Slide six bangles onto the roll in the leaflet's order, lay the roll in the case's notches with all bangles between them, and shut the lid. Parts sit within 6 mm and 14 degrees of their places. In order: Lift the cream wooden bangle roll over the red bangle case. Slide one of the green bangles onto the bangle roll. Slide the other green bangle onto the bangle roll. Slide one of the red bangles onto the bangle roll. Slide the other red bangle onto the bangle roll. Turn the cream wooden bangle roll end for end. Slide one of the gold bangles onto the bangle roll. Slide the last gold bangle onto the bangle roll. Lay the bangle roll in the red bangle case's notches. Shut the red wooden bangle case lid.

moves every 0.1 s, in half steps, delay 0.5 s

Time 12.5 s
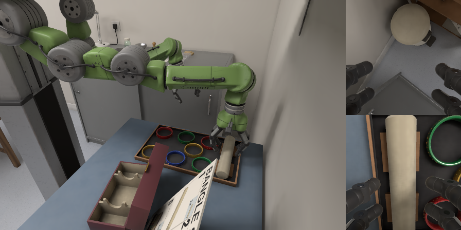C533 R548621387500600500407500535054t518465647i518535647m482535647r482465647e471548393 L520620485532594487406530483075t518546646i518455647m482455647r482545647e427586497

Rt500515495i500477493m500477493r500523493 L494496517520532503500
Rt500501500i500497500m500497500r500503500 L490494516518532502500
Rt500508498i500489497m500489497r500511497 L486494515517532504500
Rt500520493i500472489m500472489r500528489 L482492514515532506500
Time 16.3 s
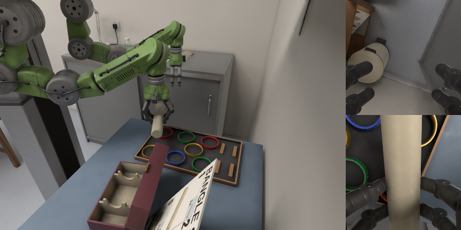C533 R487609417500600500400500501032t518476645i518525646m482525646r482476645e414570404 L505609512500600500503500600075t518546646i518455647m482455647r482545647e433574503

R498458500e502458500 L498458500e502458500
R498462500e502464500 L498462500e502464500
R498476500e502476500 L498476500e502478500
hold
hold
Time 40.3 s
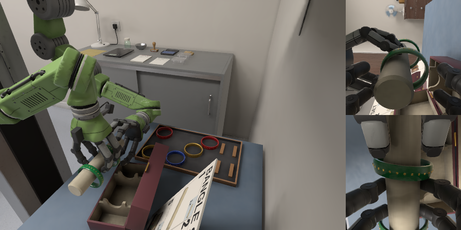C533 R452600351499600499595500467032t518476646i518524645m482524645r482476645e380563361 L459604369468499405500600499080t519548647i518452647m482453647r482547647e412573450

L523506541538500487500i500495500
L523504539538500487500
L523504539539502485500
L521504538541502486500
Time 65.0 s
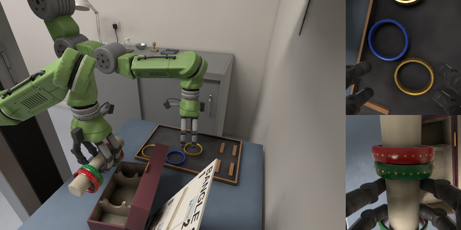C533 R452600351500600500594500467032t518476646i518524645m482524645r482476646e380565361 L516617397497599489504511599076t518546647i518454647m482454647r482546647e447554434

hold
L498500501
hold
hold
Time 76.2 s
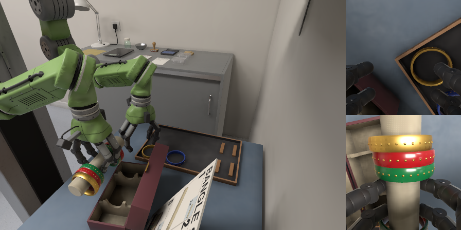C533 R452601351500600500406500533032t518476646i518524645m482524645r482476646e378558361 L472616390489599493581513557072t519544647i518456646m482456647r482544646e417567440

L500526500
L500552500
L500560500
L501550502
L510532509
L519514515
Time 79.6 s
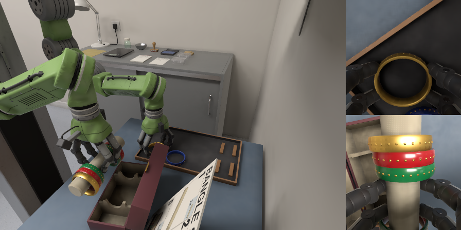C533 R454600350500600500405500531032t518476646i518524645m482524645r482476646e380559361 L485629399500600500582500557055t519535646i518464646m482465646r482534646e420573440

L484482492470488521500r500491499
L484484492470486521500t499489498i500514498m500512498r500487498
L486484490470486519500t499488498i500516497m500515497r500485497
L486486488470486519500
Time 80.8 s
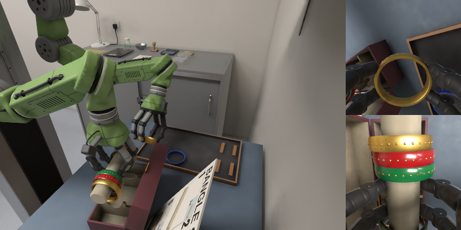C533 R463601346500600500402500518032t518476646i518524645m482524645r482476646e390559359 L478612392475581447557557559057t519536646i518463646m482464646r482535646e421568448

L485486488470486519500
L484488490470486519500
L482488489470486519500
L483488487470488519500
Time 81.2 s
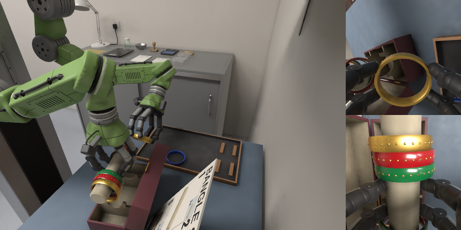C533 R463601346500600499402500518032t518476646i518524645m482524645r482476646e390559359 L475609389471563428542576549057t519536646i518463646m482464646r482535646e418570451

L486490484468488519500
L488494482468486519500
L490498481470486519500
L491502479470488519500
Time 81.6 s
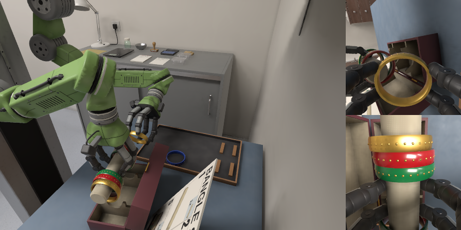C533 R463601346500600499402500518032t518476646i518524645m482524645r482476646e390559359 L472606386471542414527590535057t519536646i518463646m482464646r482535646e415572453

L492502482476490514500
L495502486483490510500
L496500493490494506500
hold
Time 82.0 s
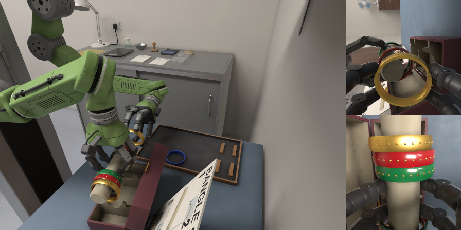C533 R463601346500600499402500518032t518476646i518524645m482524645r482476646e390559359 L470603381477515404509599513057t519536646i518463646m482464646r482535646e410576454

hold
hold
L495496478
L492496457
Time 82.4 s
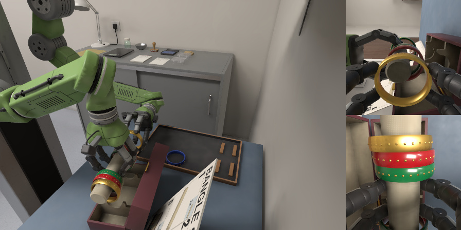C533 R463601346500600499402500518032t518476646i518524645m482524645r482476646e390559359 L469604378482500402500600500057t519536646i518463646m482464646r482535646e408578454

L490500448
L489504452
L491502461
L492500473t499493499i500511499m500509499r500491499
L495498488500500500500t500498500i500504500m500503500r500497500
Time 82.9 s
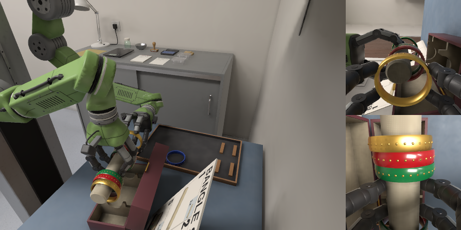C533 R463601346500600499402500518032t518476646i518524645m482524645r482476646e390559359 L469603377482500402500600500057t519536646i518463646m482464646r482535646e408578454

L497498497t500501500i500499500m500499500r500501500
Lt500501500i500499500m500499500r500501500
Lt500502500i500498500m500498500r500502500
Lt500502500i500498500m500498500r500502500
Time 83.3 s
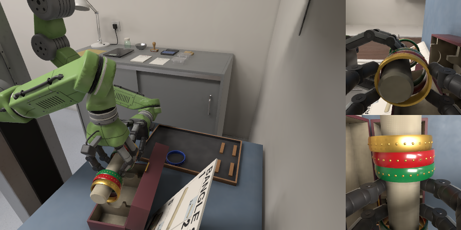C533 R463601346500600499402500518032t518476646i518524645m482524645r482476646e390559359 L467604366482500402500600500057t519536646i518463646m482464646r482535646e409579451

Lt500506500i500494500m500494500r500506500
Lt500509500i500491500m500490500r500510500
Li500493500m500492500
Lt499504500
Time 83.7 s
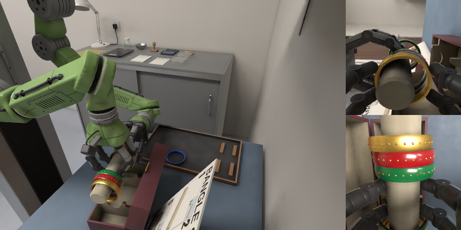C533 R463601346500600499402500518032t518476646i518524645m482524645r482476646e390559359 L467604365482500402500600500061t519538647i518461647m482462647r482537646e409579451

Lr500502500
hold
L500498502
L499496510496500501500
L501492519494500500500
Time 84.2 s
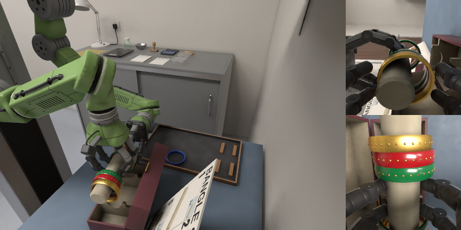C533 R463601346500600499402500518032t518476646i518524645m482524645r482476646e390559359 L467604365482500402500600500078t519547647i518453647m482454647r482546647e409579451

Rr500542477 L501490521494500500500
L501490519494500500500
hold
L499498504
hold
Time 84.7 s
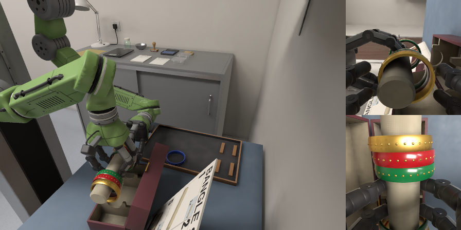C533 R463601346500600499402500518032t518476646i518524645m482524645r482476646e390559359 L467603366482498402500600498078t518547647i518453647m482453647r482547647e409579452

Lt500497500i500502500m500503500r500497500
Lt500491500i500508500m500508500r500492500
Lt500488500i500512500m500512500r500488500
Lt500488500i500512500m500512500r500488500
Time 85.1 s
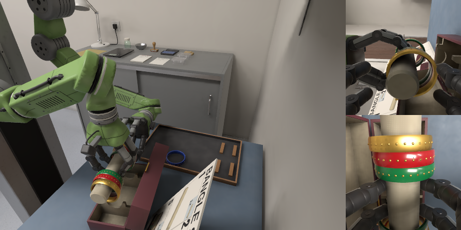C533 R463601346500600499402500518032t518476646i518524645m482524645r482476646e390559359 L467602369482495402499600495078t518547647i518453647m482453647r482547647e409579452

Lt500489500i500512500m500512500r500488500
Lt500496499i500506499m500506499r500494499
Lt500485497i500522495m500522495r500479495
Lt500498500i500503500m500503500r500497500
Lt500491499i500512498m500512498r500488498
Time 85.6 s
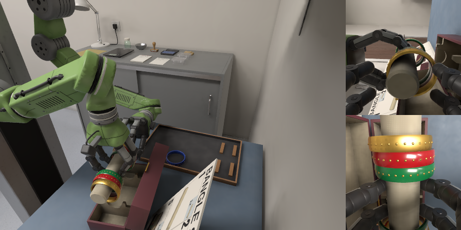C533 R463601346500600499402500518032t518476646i518524645m482524645r482476646e390559359 L468602369482495402499600495060t518537647i518461647m482461647r482539647e409579452

Lt500505501i500493502m500493502r500506502
Lt500500501i500500501m500500501r500500501
Lt500495501i500504502m500502502r500497502
Lt500489501i500510501m500510501r500490501
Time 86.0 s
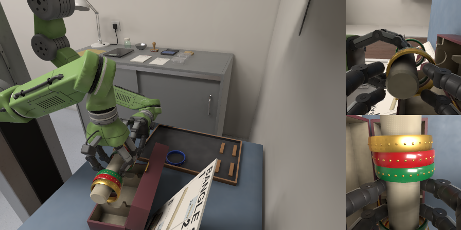C533 R463601346500600499402500518032t518476646i518524645m482524645r482476646e390559359 L468602369482495402499600495040t518528646i518472646m482473646r482528645e409579452

Lt500498499i500504499m500504499r500496499
Lt500489495i500518492m500518493r500483493
Lt500481490i500529485m500528485r500473486
Rt500523491i500466484m500467485r500534484 Lt500477490i500532483m500531484r500469484
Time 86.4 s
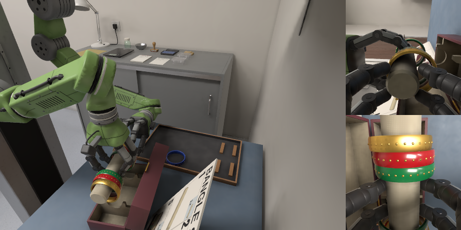C533 R463601346500600499402500518032t518476646i518524645m482524645r482476646e390559359 L468602369482495402499600495034t518525646i518476646m482476646r482524646e409579452

Rt500508498i500487497m500488497r500513497 Lt500476488i500535480m500533481r500466481
Rt500499500i500500501m500500501r500500501 Lt499474486i500538477m500536478r500463478
Rt500499500i500501500m500501500r500499500 Lt499474485i500539475m500537476r500462476
Rt500498499i500501499m500501499r500499499 Lt499474486m500537477
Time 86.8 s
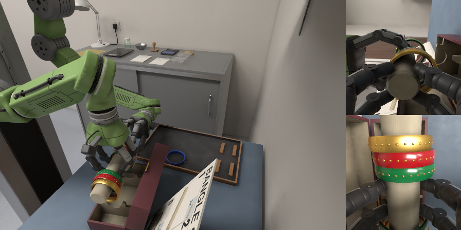C533 R463601347500600499402500518032t518476645i518524645m482524645r482476646e390559359 L467602369482495402499600495019t519518645i518483645m482484645r482517645e409579452

Rt500498500i500501499m500501499r500499499
Rt500495500i500505500m500505500r500495500 Lt499480490i500532482m500531483r500468482
Ri500506500m500506500r500493500 Lt499483492i500528486m500526487r500472486
Rt500496501i500505501m500505501r500495501
hold
R498496501
R498482501501500496500
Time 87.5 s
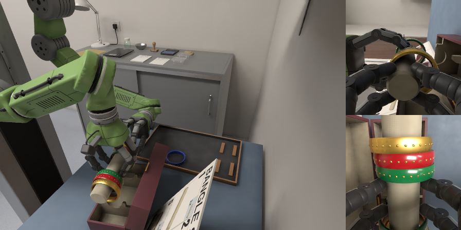C533 R463601346500600499402500518038t518473645i518527646m482527646r482473646e390559359 L468602369482495402499600495016t519516644i518484645m482485645r482516645e409579452

R497466497500500494500
R494460484496500493500
R490468466496500493500e494498492
R487482445495500497500e497506487 Le504496499
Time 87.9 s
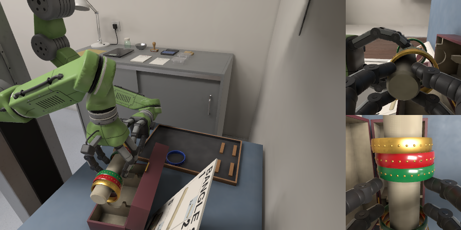C533 R463601346500600499402500518049t518468646i518533647m482533646r482467647e390559359 L468602369482495402499600495017t519516644i518484645m482485645r482516645e409579452

R485494430492500500500e500502484
R484496424492500500500
R484500426492500500500
R487498437492502500500
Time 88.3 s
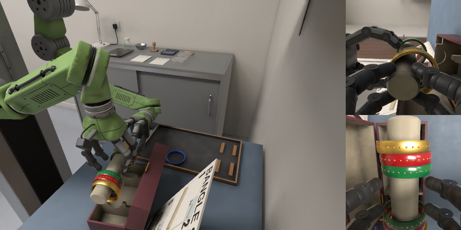C533 R463594344504600498402505518050t518467647i518533647m482533647r482467647e388557359 L468602369482495402499600495017t519516644i518484645m482485645r482516645e409579452

R489498452494502500500 L498496501
R492498473496500501500
hold
hold
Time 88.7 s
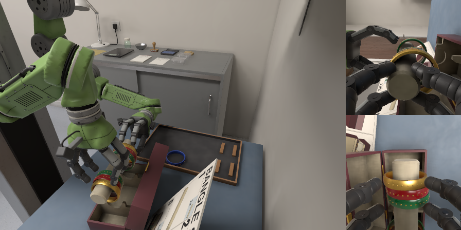C533 R461593331506600494402506518050t518467647i518533647m482533647r482467647e388557356 L468602369482495402499600495017t519516644i518484645m482485645r482516645e410578452

Li501529485m501527486r501472486
Li501529485m501527486r501472486
Li501528485m501527486r501472486
Li501528485m501527486r501472486
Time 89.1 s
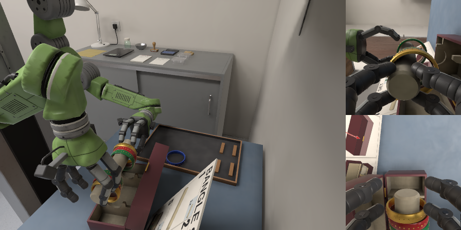C533 R459593321505599490402507518050t518467647i518533647m482533647r482467647e388557353 L468602369482495402499600495017t519516644i518484645m482485645r482516645e409578452

L498496500i501528485m501527486r501472486
Li501528485m502527486r501472486
Li502528485m502527486r502472486
Li502528485m502527486r502472486
Li502529485m502527486r502472486
R498506501501500502500 Li502529485m502527486r502472486
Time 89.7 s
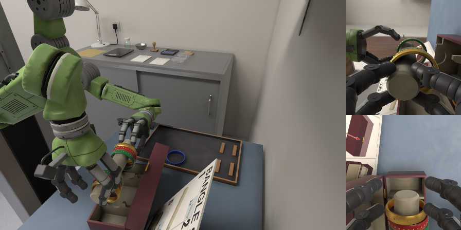C533 R459593321505599490402507518050t518467647i518533647m482533647r482467647e388557353 L468602369482495402499600495017t519516644i518484645m482485645r482516645e409578452

R498520501504502509500 Lt498483493i502528486m502527487r502472486
R497530503505502512500 Li502528486m502527487r502472486
R499534504 Li502528485m502527486r502472486
R499528510501500502500 Li502528485m502527486r502472486
R501514521 Li502528485m502527486r502472486
R501502527 Li502528485m502527486r502472486
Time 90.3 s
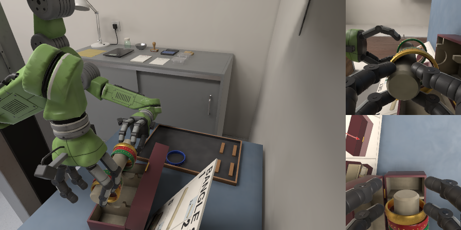C533 R459593321504599490402506518050t518467647i518533647m482533647r482467647e388557353 L468602369482495402499600495017t519516644i518484645m482485645r482516645e409578452

R503498530 Li502528485m502527486r502472486
R504498526 Li502528485m502527486r502472486
R502498523 Li502528485m502527486r502472486
R501500519 Li502528485m502527486r502472486
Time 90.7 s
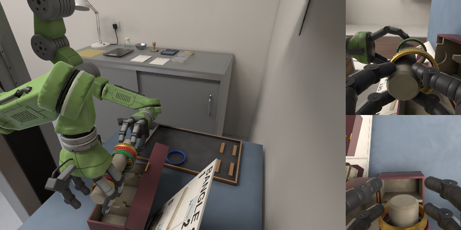C533 R459600322498600493402500519050t518467647i518533647m482533647r482467647e390559353 L468602369482495402499600495017t519516645i518484645m482485645r482516645e409578452

R500498515 Li502528485m502527486r502472486
R500498508 L498498501i502528485m502527486r502472486
Li502528485m502527486r502472486
R497500497 Li502528485m502527486r502472486
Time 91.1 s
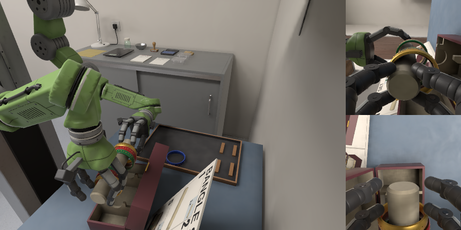C533 R460600327498600493402500519050t518467647i518533647m482533647r482467647e390559355 L467602369482495402499600495017t519516645i518484645m482485645r482516645e409578452

R494502490 Li502528485m502527486r502472486
R495502488t500506500i500494500m500494500r500506500 Li502528486m502527486r502472486
Rt500511500i500489500m500489500r500512500 Li502528486m502527486r502472486
Rt500504499i500494499m500494499r500506499 Li502528485m502527486r502472486
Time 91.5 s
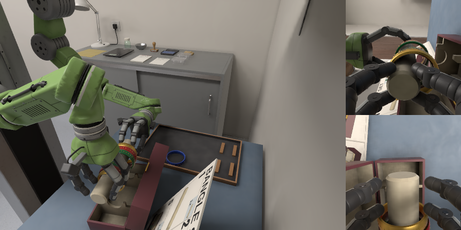C533 R460600330498600493402500519050t518467647i518533647m482533647r482467647e390559356 L468602369482495402499600495017t519517645i518484645m482485645r482516645e409578452

Rt500515495i500479493m500479493r500521493 Li502528485m502527486r502472486
Rt500525490i500464484m500464484r500535484 Li502528486m502527486r502472486
Rt500532485i500457477m500457477r500544476 Li502528486m502527486r502472486
Lt499491496i501515494m501514494r501485494
